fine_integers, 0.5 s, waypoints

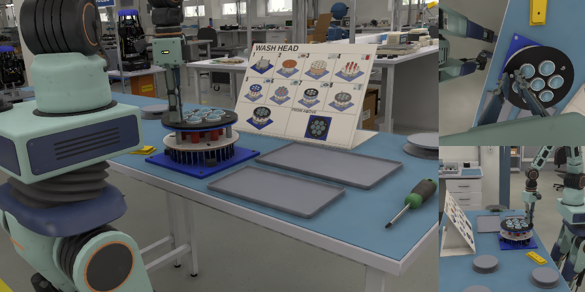R 321 68 140, 0 0 -100, 80 60 0, 16. Base. Camera -334 -738 371, 67 68 -30, 70 -71 -6
32052,6818,14048,14111,28062,-75,1609,0,0,0

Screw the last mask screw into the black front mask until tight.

31955,6810,13495,13247,28478,-74,1610,-4,-1,0
